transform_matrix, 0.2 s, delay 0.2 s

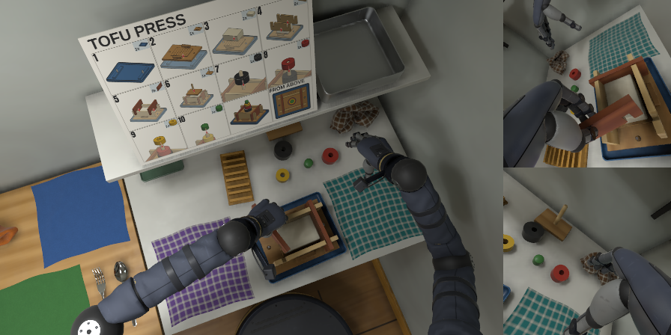R 551 -310 175, 0 0 -100, 100 0 0, 96, tips 15 -12 123, 21 106 124, 4 106 125, -13 107 122, -28 104 102. L 463 -21 174, 0 0 -100, -33 94 0, 7, tips 14 -34 124, 24 -56 126, 6 -57 125, -10 -43 56, -22 -42 51. Base. Camera 341 84 1180, 28 -11 -96, -33 -94 1
right matrix: 0.000 1.000 -0.001 0.551 1.000 0.000 0.000 -0.310 0.000 -0.001 -1.000 0.175; gripper: 0.096; thumb: 0.015 -0.012 0.123; index: 0.021 0.106 0.124; middle: 0.004 0.106 0.125; ring: -0.013 0.107 0.122; little: -0.028 0.104 0.102
left matrix: -0.944 -0.329 0.002 0.463 -0.329 0.944 0.000 -0.021 -0.002 0.000 -1.000 0.174; gripper: 0.007; thumb: 0.014 -0.034 0.124; index: 0.024 -0.056 0.126; middle: 0.006 -0.057 0.125; ring: -0.010 -0.043 0.056; little: -0.022 -0.042 0.051
base: 0.000 0.000 0.000

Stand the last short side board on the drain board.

right matrix: 0.000 1.000 0.000 0.551 1.000 0.000 0.000 -0.310 0.000 0.000 -1.000 0.175
left matrix: -0.989 -0.148 -0.001 0.437 -0.148 0.989 0.002 -0.029 0.000 0.002 -1.000 0.177; gripper: 0.000; thumb: 0.016 -0.047 0.120; index: 0.023 -0.049 0.123; middle: 0.006 -0.051 0.123; ring: -0.011 -0.042 0.056
